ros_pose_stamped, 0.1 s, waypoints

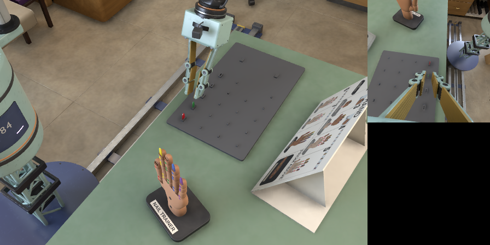R 502 429 89, 0 -38 -93, -100 2 0, 22. Base. Camera 972 -275 968, -37 51 -78, 84 55 -5
pose: {position: {x: 0.5024, y: 0.4294, z: 0.0893}, orientation: {x: 0.688, y: -0.700, z: 0.136, w: 0.135}}
gripper: {position: 0.0220}
base: {forward: 0.0000, left: 0.0000, turn_left: 0.000}

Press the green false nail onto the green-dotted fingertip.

pose: {position: {x: 0.5035, y: 0.4277, z: 0.0853}, orientation: {x: 0.689, y: -0.700, z: 0.135, w: 0.135}}
base: {forward: 0.0000, left: -0.0006, turn_left: 0.000}
